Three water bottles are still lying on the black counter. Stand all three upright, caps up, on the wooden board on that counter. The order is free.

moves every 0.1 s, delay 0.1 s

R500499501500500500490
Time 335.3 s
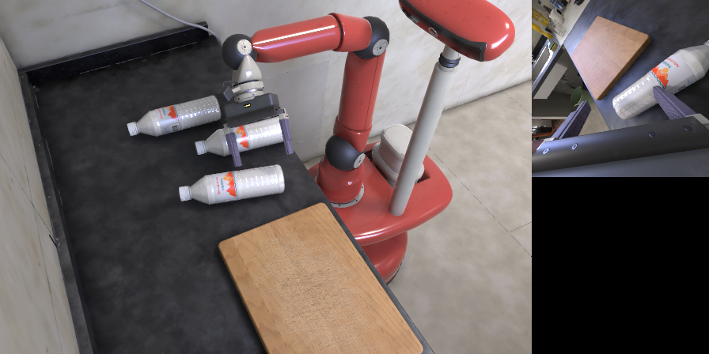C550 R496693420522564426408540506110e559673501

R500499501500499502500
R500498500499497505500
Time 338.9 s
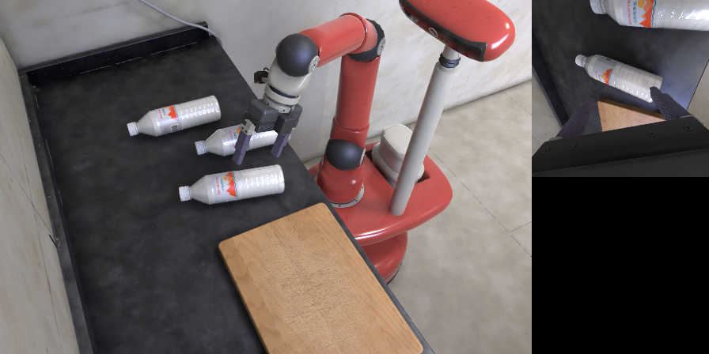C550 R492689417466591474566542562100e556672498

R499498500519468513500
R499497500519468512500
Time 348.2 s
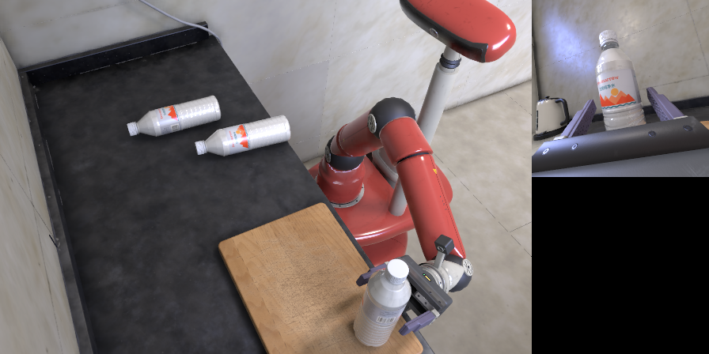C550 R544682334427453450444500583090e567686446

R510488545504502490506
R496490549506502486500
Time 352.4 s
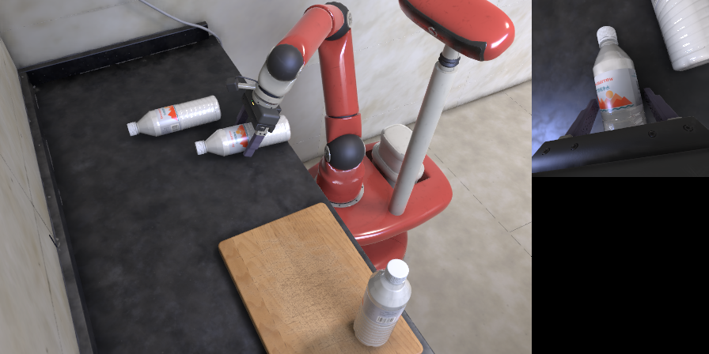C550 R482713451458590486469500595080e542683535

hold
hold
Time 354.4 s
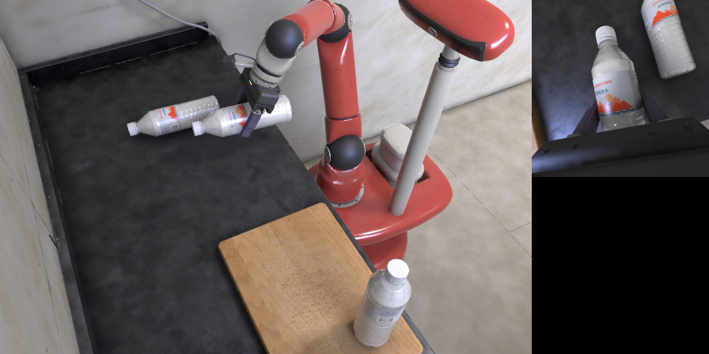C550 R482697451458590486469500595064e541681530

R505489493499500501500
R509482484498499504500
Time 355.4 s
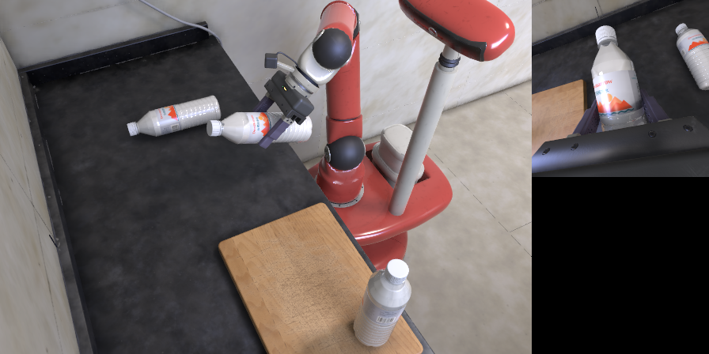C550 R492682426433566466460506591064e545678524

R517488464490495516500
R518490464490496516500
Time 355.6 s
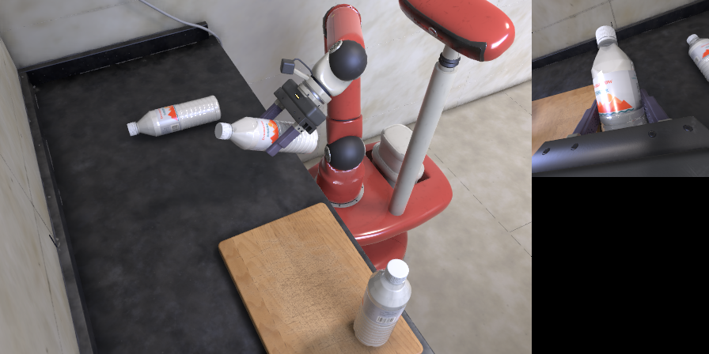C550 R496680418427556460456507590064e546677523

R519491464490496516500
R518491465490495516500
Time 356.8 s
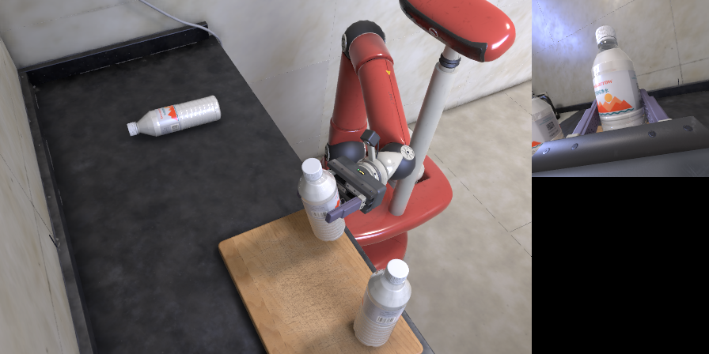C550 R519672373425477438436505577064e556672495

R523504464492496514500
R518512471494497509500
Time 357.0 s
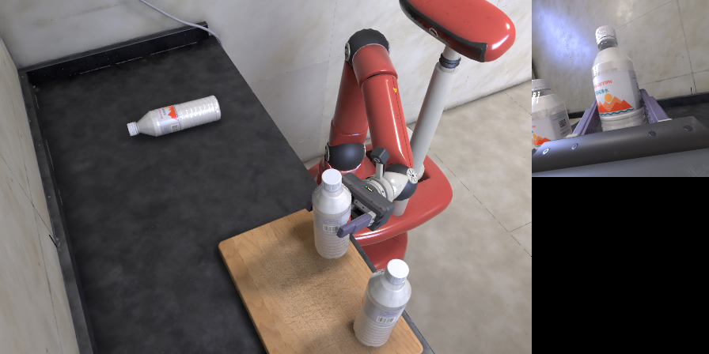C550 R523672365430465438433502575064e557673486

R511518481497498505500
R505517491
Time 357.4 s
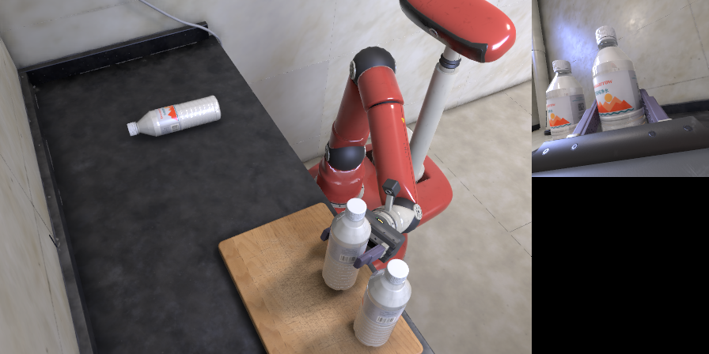C550 R529679356435455438431500572064e558675474

R500504501
hold
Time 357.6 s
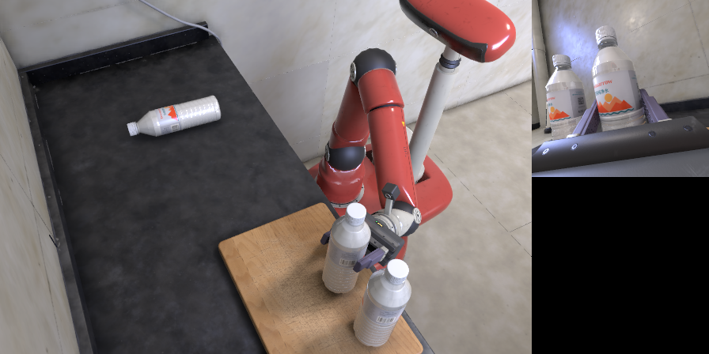C550 R529681356435455438431500572064e558675473

hold
R500502501500500500526
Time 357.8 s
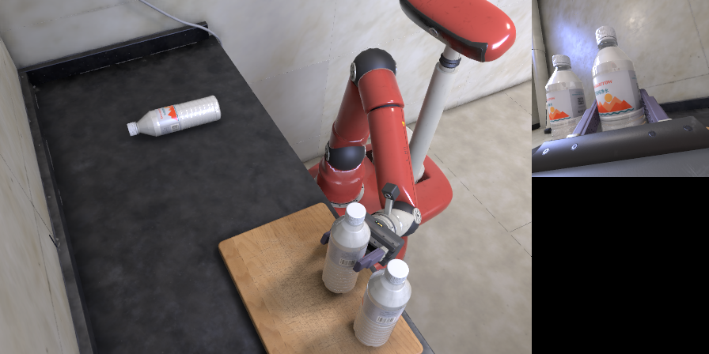C550 R529681356435455438431500572064e558675473

hold
hold
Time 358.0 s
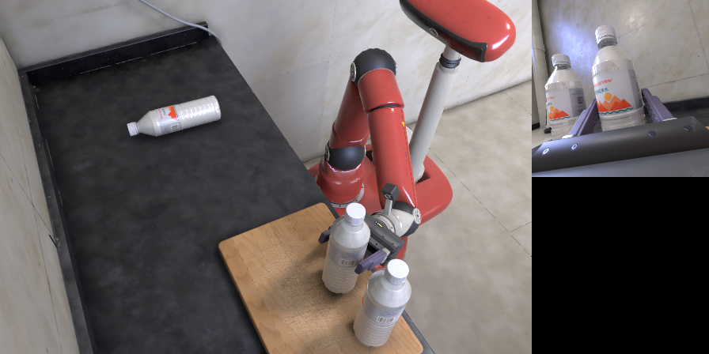C550 R529681356435455438431500572079e558675473

R501499502
R504499504
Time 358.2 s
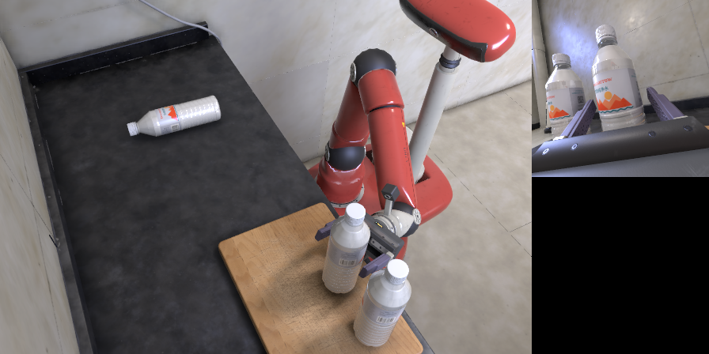C550 R529682356435455438431500572090e558675473

R508499509
R515497517
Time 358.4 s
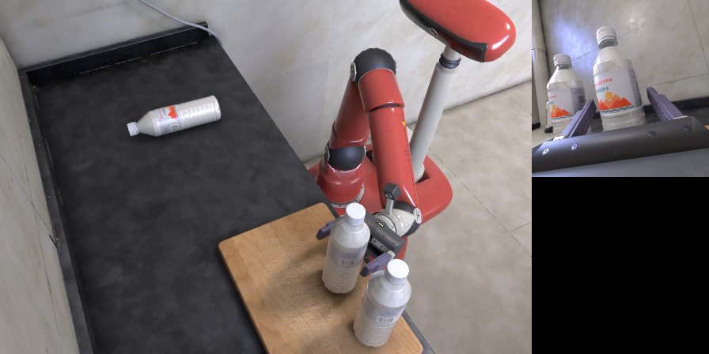C550 R530682357435455438431500572090e558675473

R519494526501501499500
R513490537503501496500
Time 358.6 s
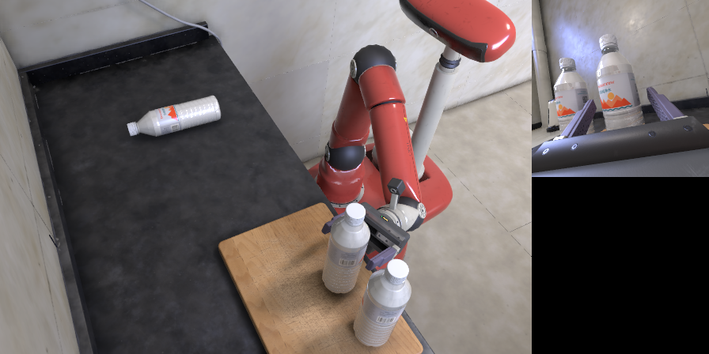C550 R533681360435455438431500572090e559674476

R501488546505502492506
R484490548507503488500
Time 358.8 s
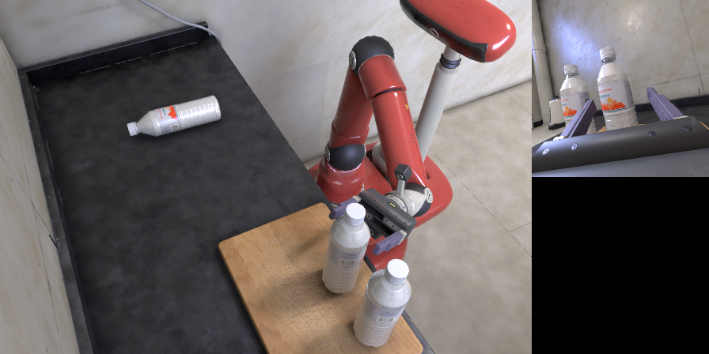C550 R536679368433459438432500573091e558673482

R473494545509504485504e487501554
R466498543510504484500
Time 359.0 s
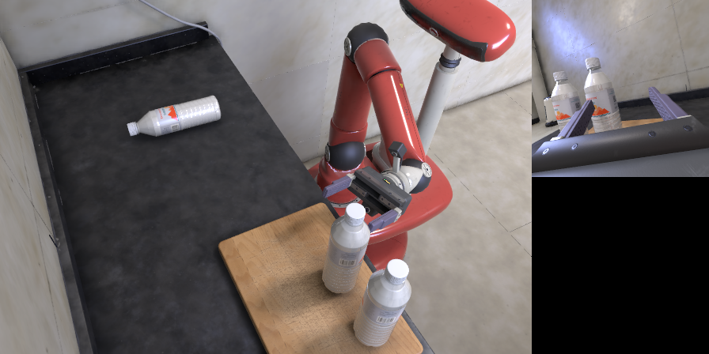C550 R532677378428469438434502575100e557672494

R464500542510503484500
R462501542510504484500
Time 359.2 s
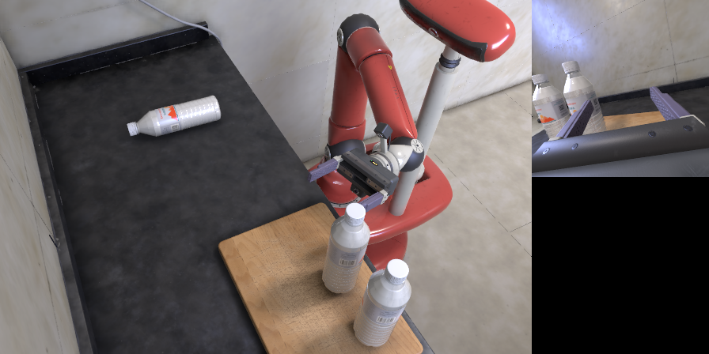C550 R525677387424481438436504577100e554673505

R462502541510504484500
R461503540510504484500e489511536
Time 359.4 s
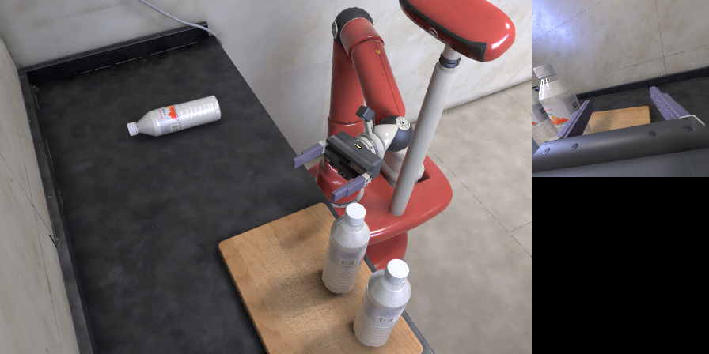C550 R517677395421494439439506579100e552675515

R462503540510504484500e487511532
R462504540510504483500e487511528
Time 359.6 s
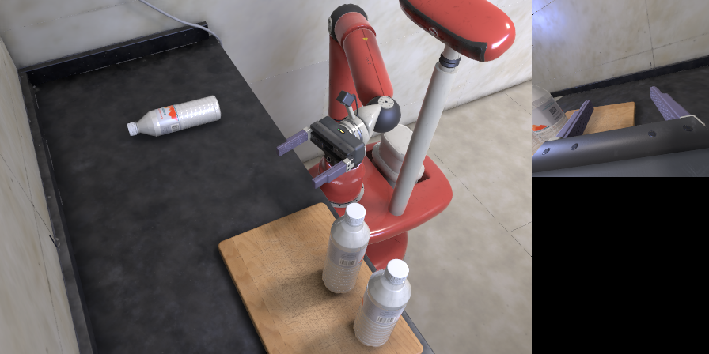C550 R509678403420507441441507581100e550677523

R462504541510504483500e488511524
R463505541511504484500e488510520
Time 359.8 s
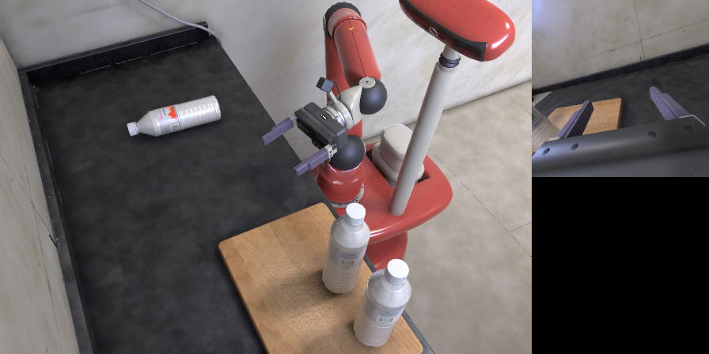C550 R502679411420521444444508583100e547679529

R463505541511504484500e487509516
R463506542510504484500e487508513
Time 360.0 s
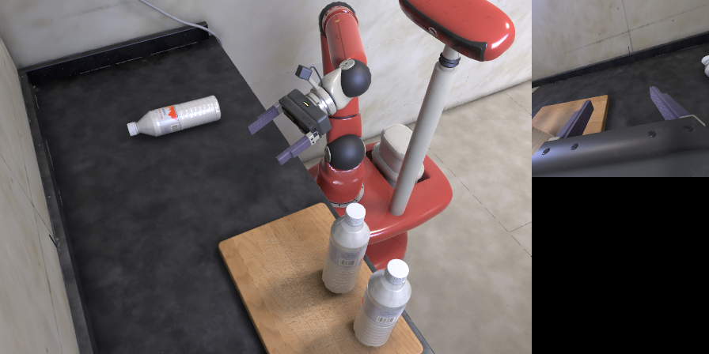C550 R494680419422534448447508585100e544682533

R463507542510504484500e487507510
R464507542510504484500e487506506
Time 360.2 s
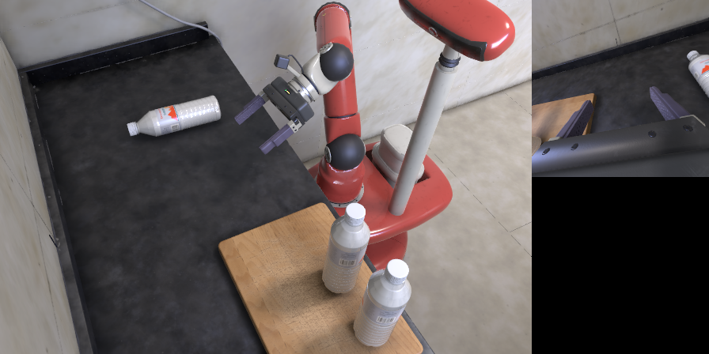C550 R486681428425546453451508587100e542683536

R465507541510504484500e488504502
R465508541510504485500e488502499
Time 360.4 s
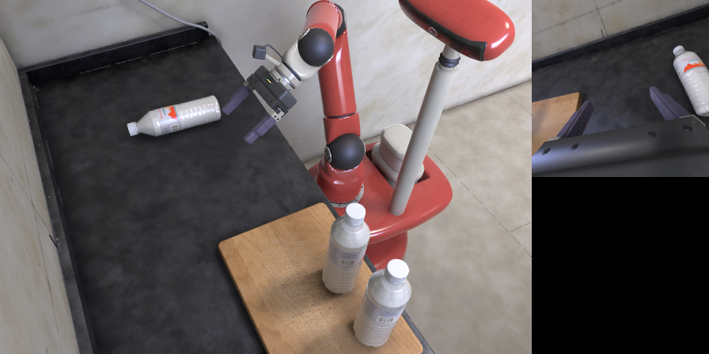C550 R479683436430558459454507588100e539685538

R465509541511504485500e489500496
R466510541510504484500e488499493
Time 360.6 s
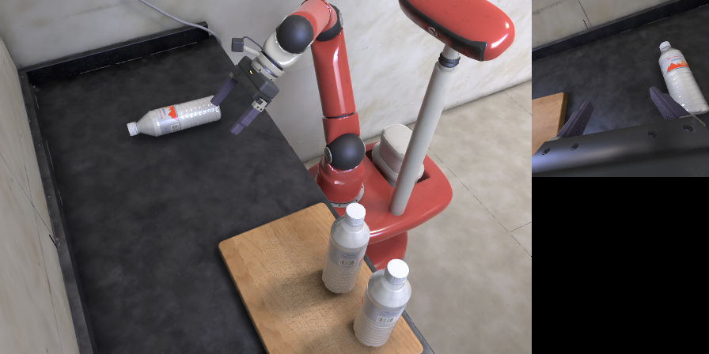C550 R472685445436568465457505590100e536685538

R466511541510504484500e487499490
R467512540509504486500e486500490
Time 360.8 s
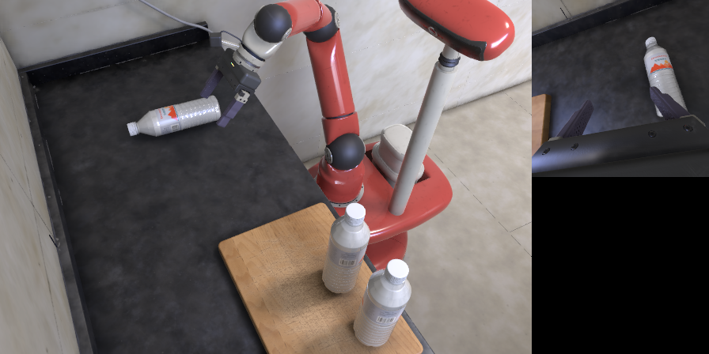C550 R465687453443577471459504591100e534685537

R468512538508503488500e486501492
R473510533506502492500e488502497
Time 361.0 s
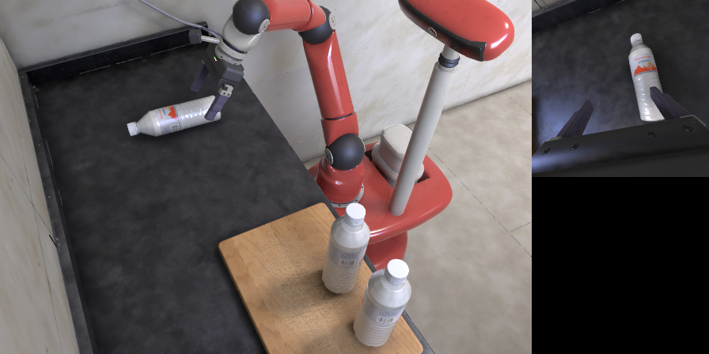C550 R458690461451584478462502592100e531686535

R479509525504501496500e490503501
R486507517502501498500
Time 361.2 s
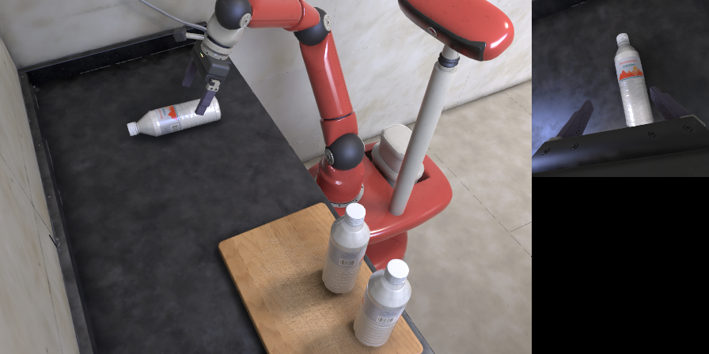C550 R452692467455587481463501593100e528686534

R491504511
R496501505
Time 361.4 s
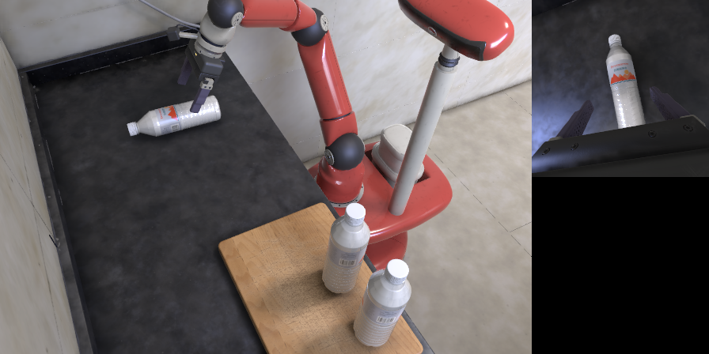C550 R450693471456588482463500593100e527687535

hold
hold
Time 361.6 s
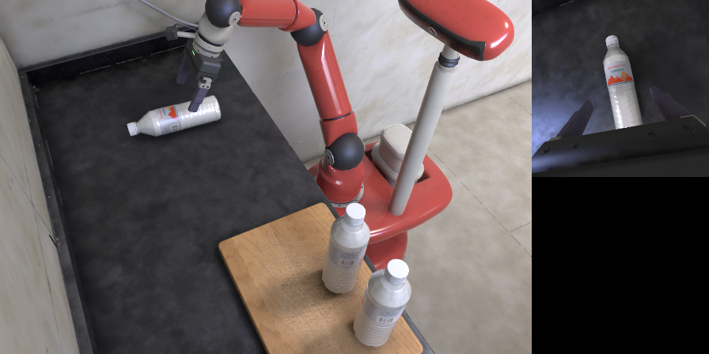C550 R449694471456588483463500593100e526687535

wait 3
R502499499
hold
hold
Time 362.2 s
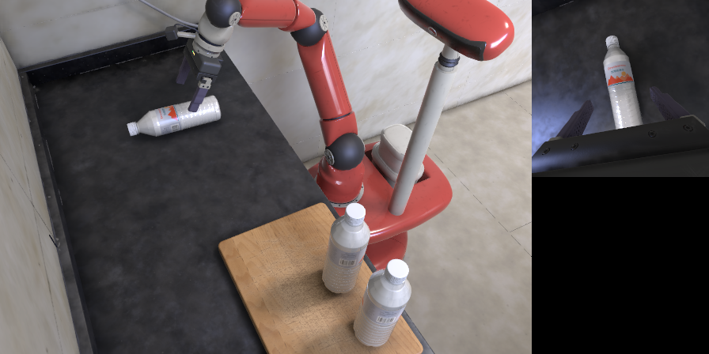C550 R449693471456588483463500593100e526687535

hold
R498504499
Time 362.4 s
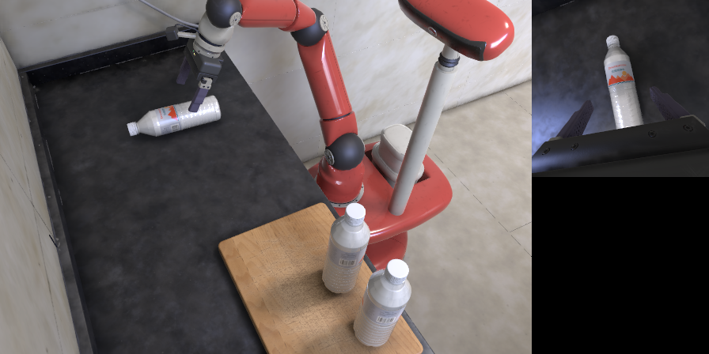C550 R449693471456588483463500593100e526687535

R495509498
R490519497
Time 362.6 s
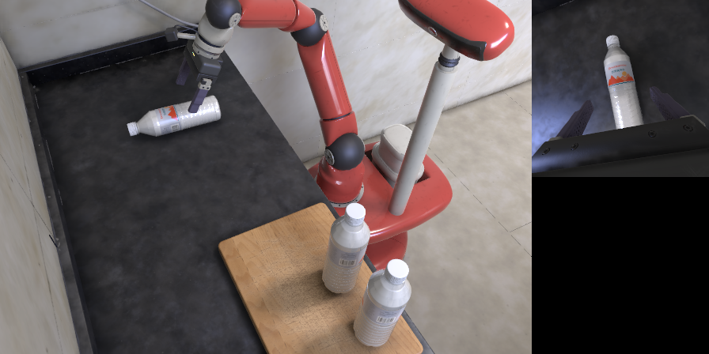C550 R448695471456588483463500593100e526687535

R487526496
R485530495
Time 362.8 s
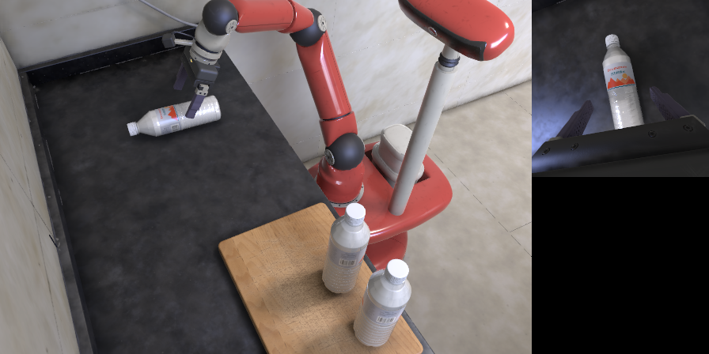C550 R446699470456588483463500593100e525688536

R485528494499501500487
R488524495
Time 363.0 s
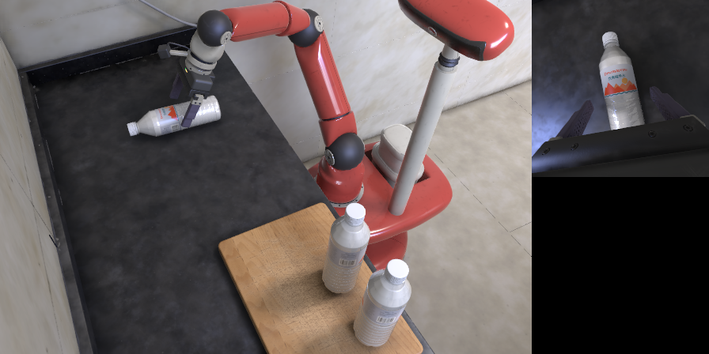C550 R443705469456588483463500593100e524689536

R491519496500500501484
R494513498
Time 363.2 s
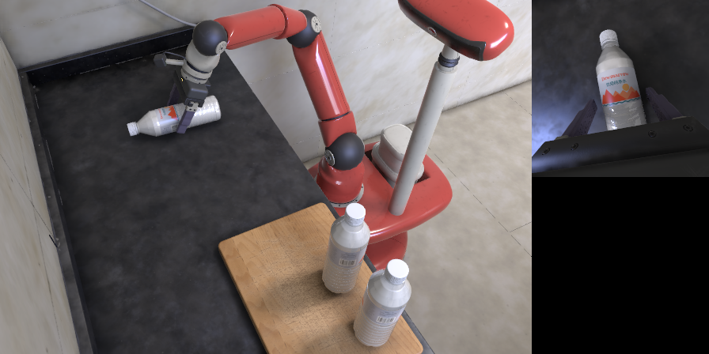C550 R440710468456588483464500593080e522690537

R497507499
R499503500
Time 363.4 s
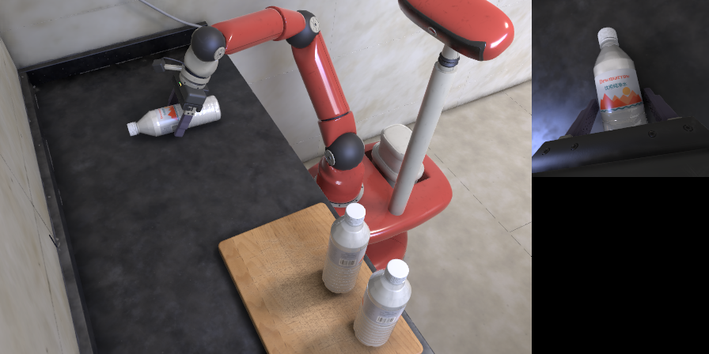C550 R439713467456588483464500593080e521690537

hold
hold
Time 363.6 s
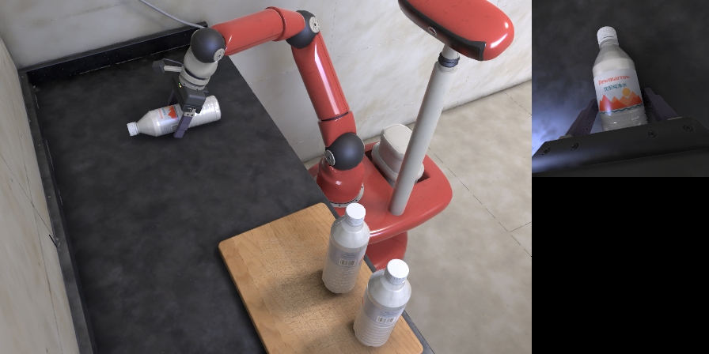C550 R439713467456588483464500593080e521690537

R501499500500500500470
hold
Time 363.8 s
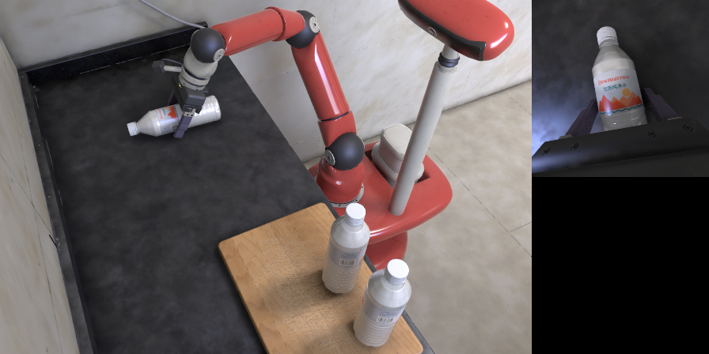C550 R439713467456588483464500593080e521690537

hold
hold
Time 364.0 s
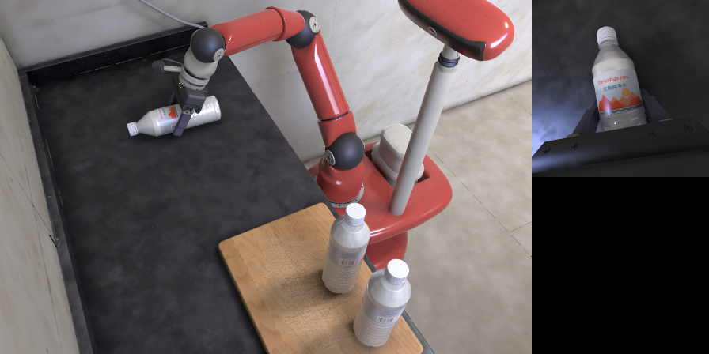C550 R439713468456588483464500593063e521690537

R501498500
R501495500
R501491500
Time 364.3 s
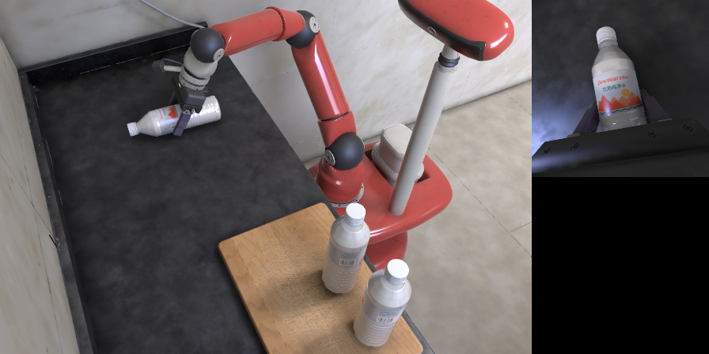C550 R439713468456588483464500593064e521690537

R501482500
R502474499
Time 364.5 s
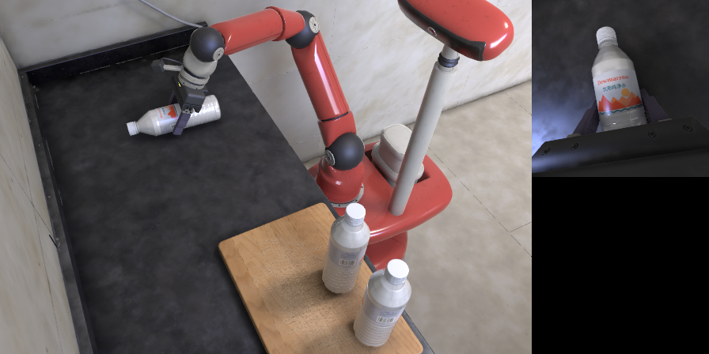C550 R438712468456588483464500593064e521690537

R502467500e495495487
R501466500
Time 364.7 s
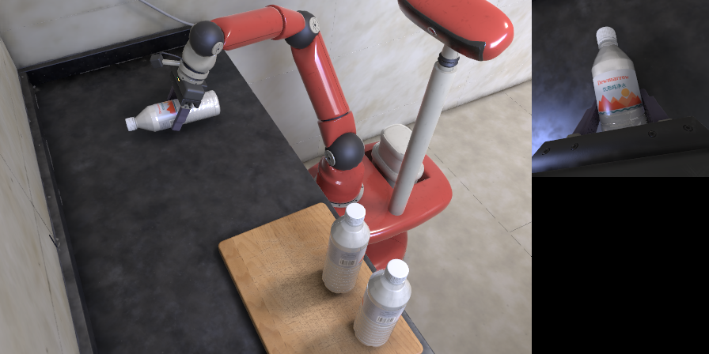C550 R438708467456588483464500593064e521689535

R501473500
R501483500
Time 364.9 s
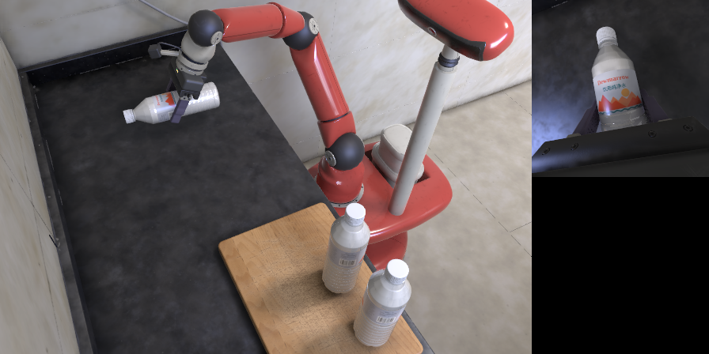C550 R439701468456588483464500593064e520688532

R501491500
hold
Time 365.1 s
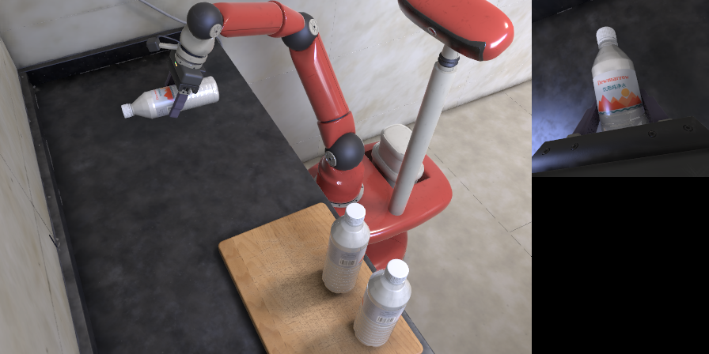C550 R439697467456588483464500593064e520688531

hold
hold
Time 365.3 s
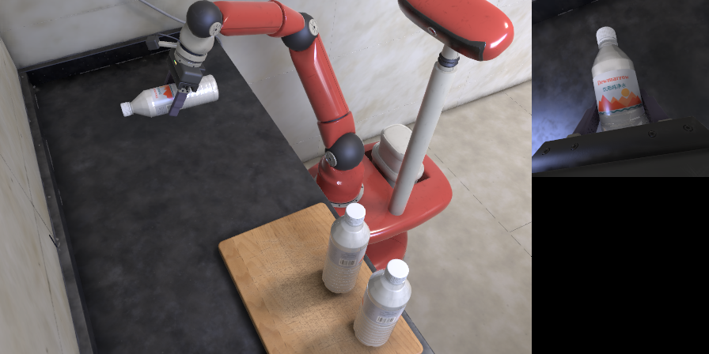C550 R438697467456588483464500593064e520687530

R504494498
R508490494
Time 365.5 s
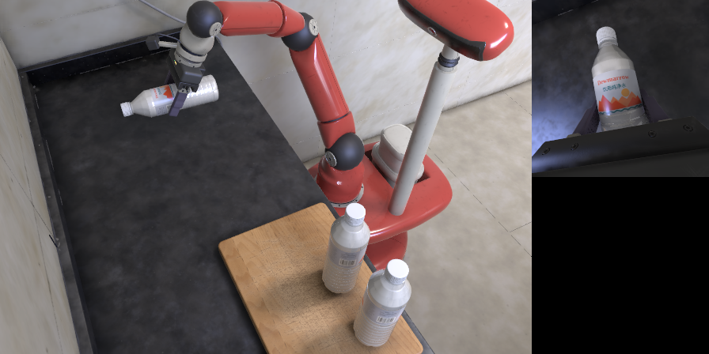C550 R438697467456588483464500593064e520687530

R515482485499500503500
R520477478497500507500
